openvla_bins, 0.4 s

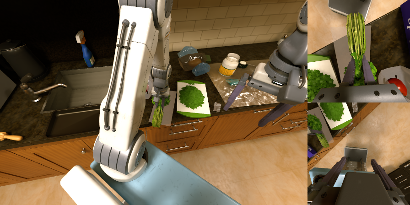R 248 30 362, 0 63 78, 82 44 -36, 80. L 32 24 726, 0 63 78, -98 -14 11, 18. Camera 599, 0 -63 -78

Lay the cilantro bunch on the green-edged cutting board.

128 128 128 128 128 128 255 138 83 100 128 121 120 49
